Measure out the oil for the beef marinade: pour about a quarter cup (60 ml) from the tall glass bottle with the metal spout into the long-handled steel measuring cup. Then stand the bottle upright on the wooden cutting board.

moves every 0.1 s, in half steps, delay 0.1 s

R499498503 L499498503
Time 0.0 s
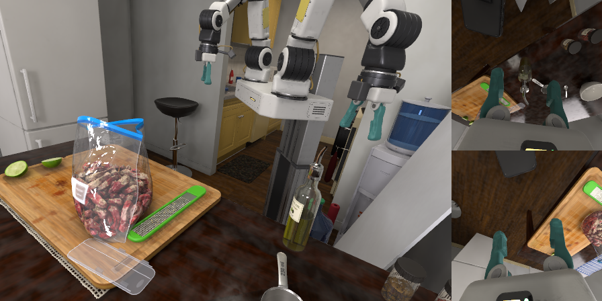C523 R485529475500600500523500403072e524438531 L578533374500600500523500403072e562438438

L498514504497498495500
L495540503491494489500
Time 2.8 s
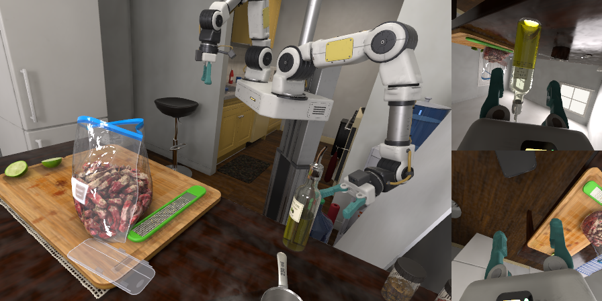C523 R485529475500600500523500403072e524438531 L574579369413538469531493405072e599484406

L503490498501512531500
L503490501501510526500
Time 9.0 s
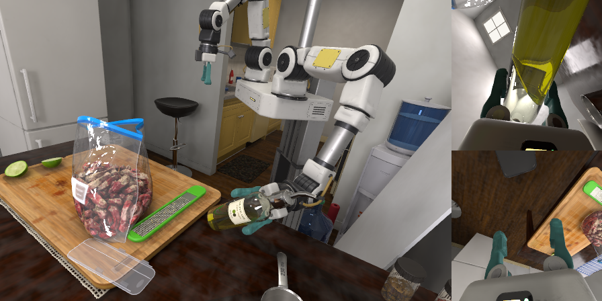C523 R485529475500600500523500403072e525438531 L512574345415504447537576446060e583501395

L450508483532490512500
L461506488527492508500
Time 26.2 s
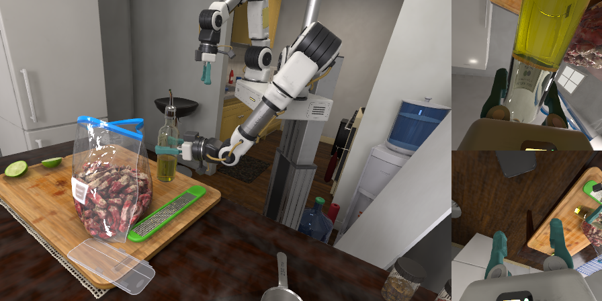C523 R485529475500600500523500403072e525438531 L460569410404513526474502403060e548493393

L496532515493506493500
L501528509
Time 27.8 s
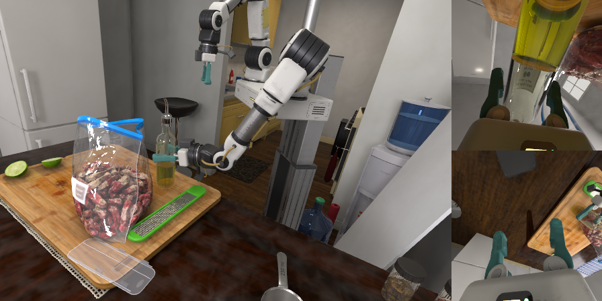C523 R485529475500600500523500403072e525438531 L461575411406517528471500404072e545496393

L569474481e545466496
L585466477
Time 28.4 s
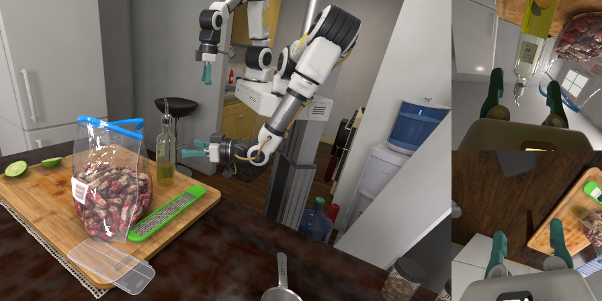C523 R485529475500600500523500403072e524438531 L483566405405518528472500404072e557484393

L530480494
L512492499
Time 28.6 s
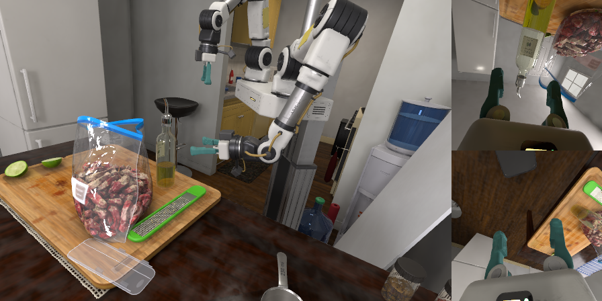C523 R485529475500600500523500403072e524438531 L488563403405517528472500404072e560480395

hold
hold
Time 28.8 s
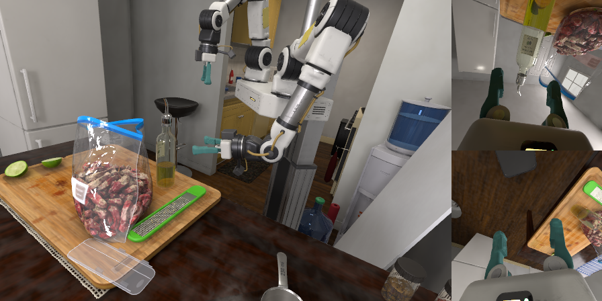C523 R485529475500600500523500403072e524438531 L488563403406517528472500404072e561479395

hold
hold
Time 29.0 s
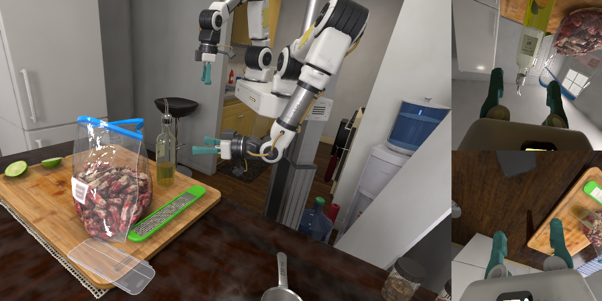C523 R485529475500600500523500403072e524438531 L488563403406517528472500404072e561479395

hold
hold
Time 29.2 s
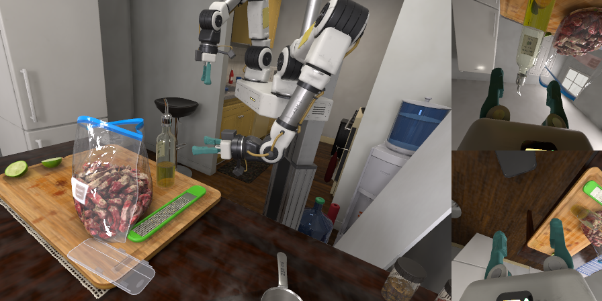C523 R485529475500600500523500403072e524438531 L488563403406517528472500404072e561479395

hold
hold
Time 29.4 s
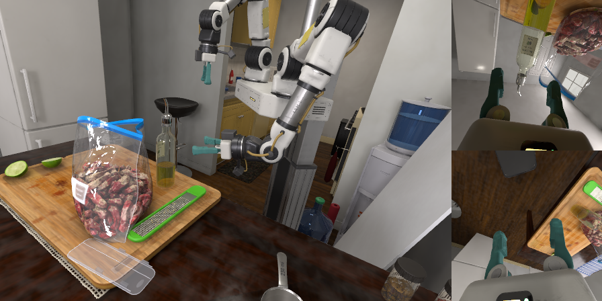C523 R485529475500600500523500403072e524438531 L488563403406517528472500404072e561479395

hold
hold
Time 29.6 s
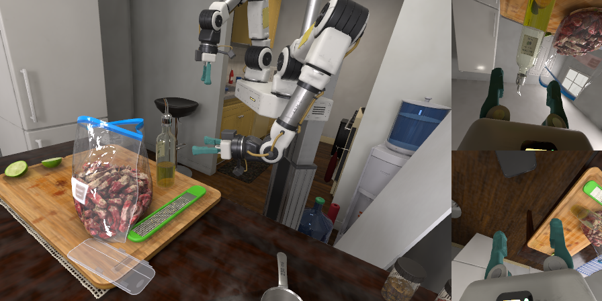C523 R485529475500600500523500403072e524438531 L488563403406517528472500404072e561479395

hold
hold
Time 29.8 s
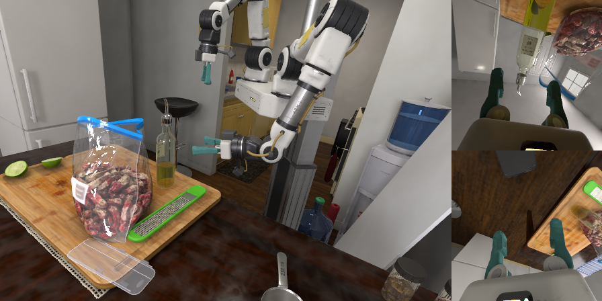C523 R485529475500600500523500403072e524438531 L488563403406517528472500404072e561479395

hold
hold
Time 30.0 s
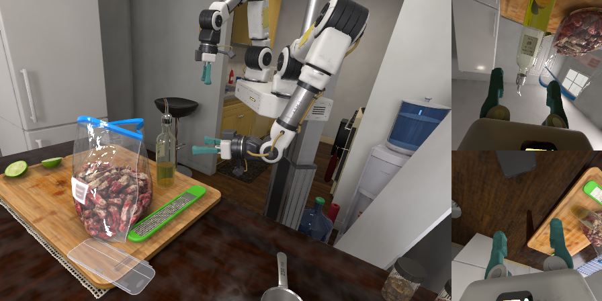C523 R485529475500600500523500403072e524438531 L488563403406517528472500404072e561479395

hold
hold
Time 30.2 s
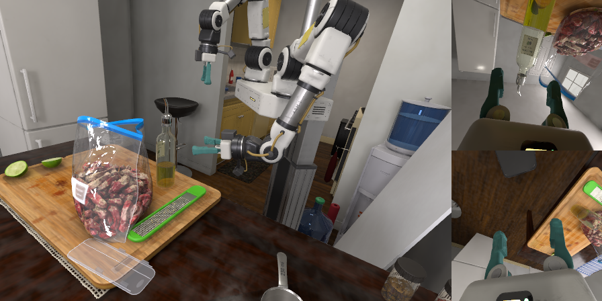C523 R485529475500600500523500403072e524438531 L488563403406517528472500404072e561479395

done
